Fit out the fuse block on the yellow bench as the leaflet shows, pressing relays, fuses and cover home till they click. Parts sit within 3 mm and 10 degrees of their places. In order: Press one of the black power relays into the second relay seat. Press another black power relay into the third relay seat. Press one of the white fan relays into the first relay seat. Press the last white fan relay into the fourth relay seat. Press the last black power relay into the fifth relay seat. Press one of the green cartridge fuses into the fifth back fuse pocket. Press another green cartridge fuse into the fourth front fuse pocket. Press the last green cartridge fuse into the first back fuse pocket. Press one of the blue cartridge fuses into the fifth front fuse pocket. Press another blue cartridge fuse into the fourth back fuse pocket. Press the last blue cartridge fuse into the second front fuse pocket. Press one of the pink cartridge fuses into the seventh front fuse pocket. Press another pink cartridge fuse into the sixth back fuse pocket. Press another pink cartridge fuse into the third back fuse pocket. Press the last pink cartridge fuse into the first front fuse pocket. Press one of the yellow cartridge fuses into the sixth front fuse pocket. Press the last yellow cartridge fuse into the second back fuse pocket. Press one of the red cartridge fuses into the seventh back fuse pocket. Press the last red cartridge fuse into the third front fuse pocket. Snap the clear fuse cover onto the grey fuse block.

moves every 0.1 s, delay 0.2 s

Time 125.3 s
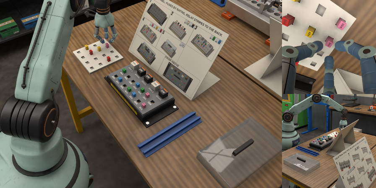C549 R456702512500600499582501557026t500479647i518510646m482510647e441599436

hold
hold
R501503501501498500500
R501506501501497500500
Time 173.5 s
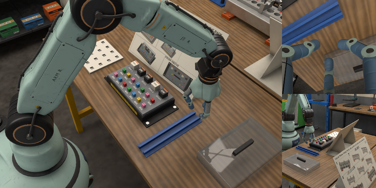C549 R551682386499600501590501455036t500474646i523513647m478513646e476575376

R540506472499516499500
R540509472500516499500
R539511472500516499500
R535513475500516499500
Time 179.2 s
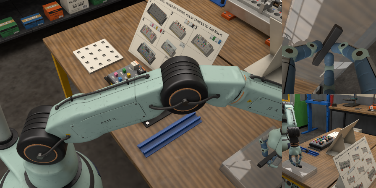C549 R602699351500600500556500417014t500478647i509506647m490506647e519609352

Rt500510496i490493493m510494493
Rt500515493i484490488m517490489
R500496500t500516492i483488487m517489488
R499491500m515490490
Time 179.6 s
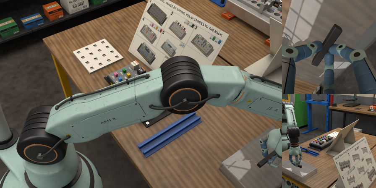C549 R602700351500600500556500417008t500479646i506505646m493505645e519609352

R495484502500497500500i484489488m514490490
R490479504500493500500
R480476508500488500500i485488488
R470476513500485500500
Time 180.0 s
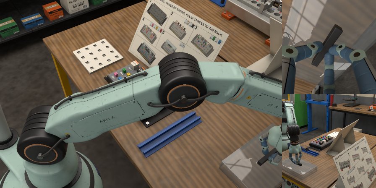C549 R600694352500600500560500420008t500480646i505505646m494504645e516604352

R461479517500485501500
R455482520500484501500
R453485523500484501500
R452487524500484501500t500516493i485488489m513490491
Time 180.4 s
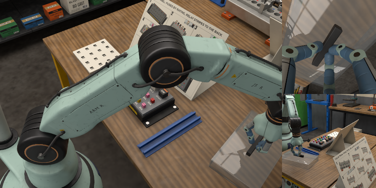C549 R584685359500600500577500436007t500480646i506504646m494504645e504587357

R452489526500484502500t500515493i483489488m516490489
R453490526500484502500
R454492528500484502500
R455493529500484501500
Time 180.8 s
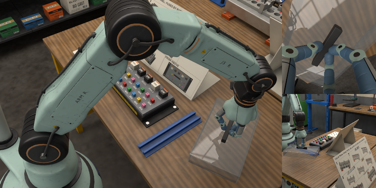C549 R563680370499600500590501456007t500480646i505504646m494504645e488574361

R455494531500484501500
R455494532500484502500
R457495534500484502500
R459496535501484501500
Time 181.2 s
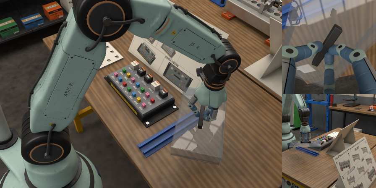C549 R544678384498600499598501479007t500480646i505504646m494504645e474566365

R459496537501484501500
R459496538500484502500
R461498539500484502500
R463499540501484501500
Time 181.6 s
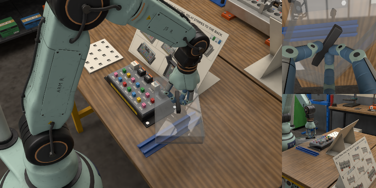C549 R526676399498600498600502504007t500480646i505504646m494504645e464563367

R465499541501484501500
R465499543501484502500
R467501545500485502500
R469502545500484501500
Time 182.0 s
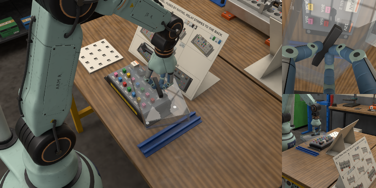C549 R510676417497600498596503528007t500480646i505504646m494504645e460562370

R473504542501484501500
R477506537501485501500
R485511525501488501500
R493516514501491501500
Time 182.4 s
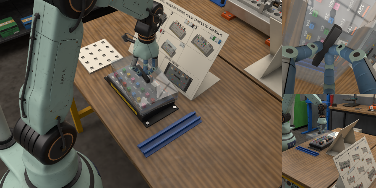C549 R498678435497600497587504549007t500480646i505504646m494504645e459565378

R498514506501495501500
R500509502
R500505499
R500501499
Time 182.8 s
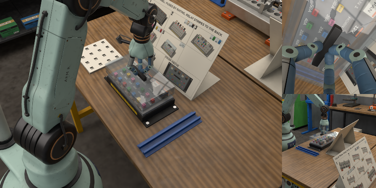C549 R497684439496600498582504557007t500480646i505504646m494504645e461567382

hold
hold
hold
R502501501
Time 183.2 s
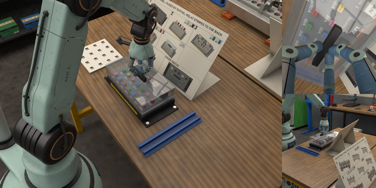C549 R497684439496600498582504557007t500480646i505504646m494504645e461567382

R503503501499501499500
R502504500
R500505500500500500500
R500505500
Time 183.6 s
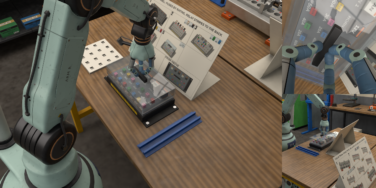C549 R497686439497600497583504556007t500480646i505504646m494504645e462568384

R500504500
R500504500
R500505500
R500505500
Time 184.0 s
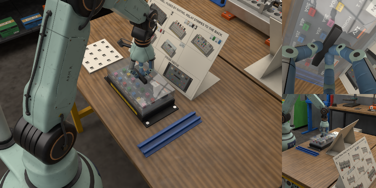C549 R497688439497600497583504556007t500480646i505504646m494504645e463569385

R500504500
R500504500
R500504500
R500504500
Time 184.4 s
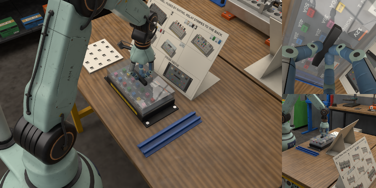C549 R497690439497600497583504556007t500479646i506504646m494504645e463570386

R500506500
hold
hold
R501502500t500511495i487492491m511493492
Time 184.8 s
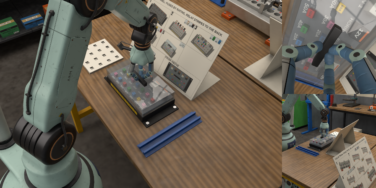C549 R497691439497600497583504556007t500479646i506504646m494504645e464570386

R501500500t500504499i495497498m504497498
R501500500t500499500i501501500m499501500
R500498499
R500491499t500498499i502501499m498501499
R499481499t500496500i505502500m495502500
R495465496502500498500t500483500i522512500m479511501
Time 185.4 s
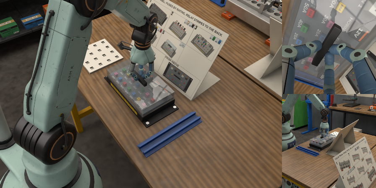C549 R497690439497600497583504556012t500477647i507506646m493506645e463569385

R489453492503499497500t500482501i524513501m476513502
R481452486t500490500
R474459482t500499500
R477473484i504502500
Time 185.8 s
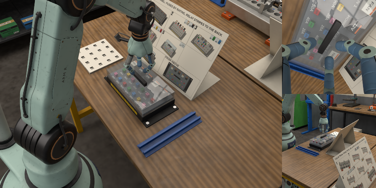C549 R494674437500600500582500557051t500461647i527516647m474515646e454561372

R482486488
R490495494
hold
hold
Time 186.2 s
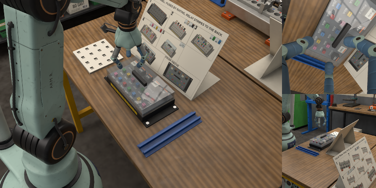C549 R485663430500600500582500557060t500462647i533519647m468519647e448558363

hold
hold
hold
hold
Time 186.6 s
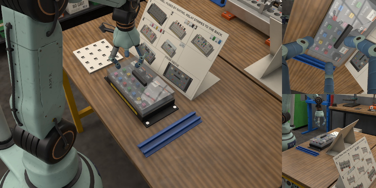C549 R485663430500600500582500557060t500462647i533519647m468519647e448558363

hold
hold
hold
hold
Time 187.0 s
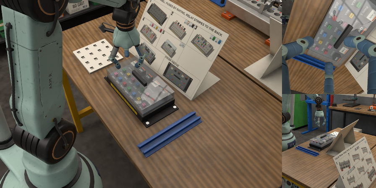C549 R485663430500600500582500557060t500462647i533519647m468519647e448558364

hold
hold
hold
hold
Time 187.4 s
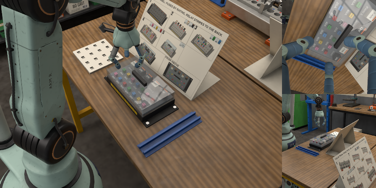C549 R485663430500600500582500557060t500462647i533519647m468519647e448558364

done
